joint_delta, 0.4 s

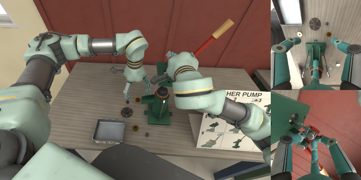R joints 67 8 -69 126 44 -122 107, 541 83 391, 91 32 -25, 24 7 97, 13, tips 0 -33 148, 3 -1 143, -7 -2 143. L joints 84 45 -86 108 -131 111 79, 479 224 199, 0 0 -100, 61 79 0, 92, tips 0 54 146, 47 -27 146, -46 -27 146. Torso joints 459. Base. Head 26 48. Camera 100 37 673, 60 29 -75, 44 -90 0

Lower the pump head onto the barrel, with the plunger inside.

R502495511504514484500513t500538481i471486471m530489474 L500501500502500500501501t500500500i500500500m500500500 B500500500
